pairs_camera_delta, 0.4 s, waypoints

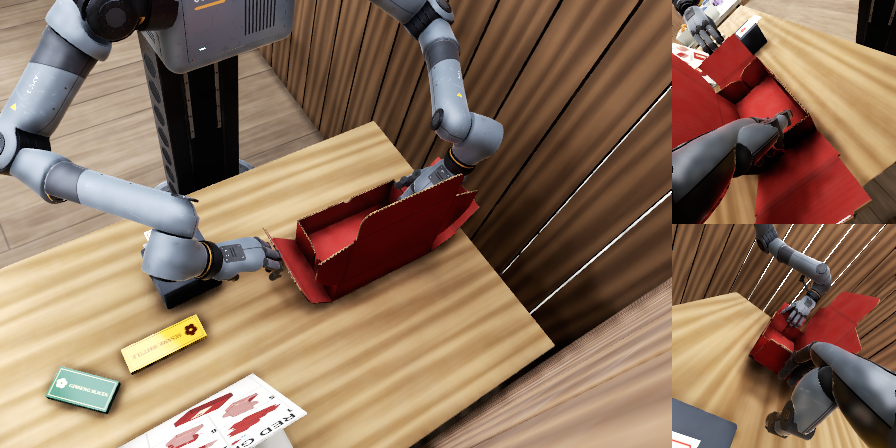R -164 86 1054, 5 45 89, 92 -38 14, 49, tips 17 14 124, 27 80 125, 6 80 125, -16 80 121. L 209 -57 1231, 15 37 92, 85 -52 7, 0, tips 67 -95 79, 27 -81 105, 6 -85 111, -16 -79 106. Base. Camera 1055, 14 -52 -84

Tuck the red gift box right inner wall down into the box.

R: position x=+61 y=-33 z=+7 rotation rx=-0.1 ry=-2.9 rz=-1.5 thumb thumb_x=+0 thumb_y=+0 thumb_z=+0 index index_x=+0 index_y=+0 index_z=+0 middle middle_x=+0 middle_y=+0 middle_z=+0 ring ring_x=+0 ring_y=+0 ring_z=+0 | L: position x=+0 y=+4 z=+15 rotation rx=+2.6 ry=+0.8 rz=-0.3 thumb thumb_x=+0 thumb_y=+0 thumb_z=+0 index index_x=+0 index_y=-2 index_z=+0 middle middle_x=+0 middle_y=+0 middle_z=+0 ring ring_x=+0 ring_y=-6 ring_z=+3 | base forward=+0 left=+0 turn_left=+0.0
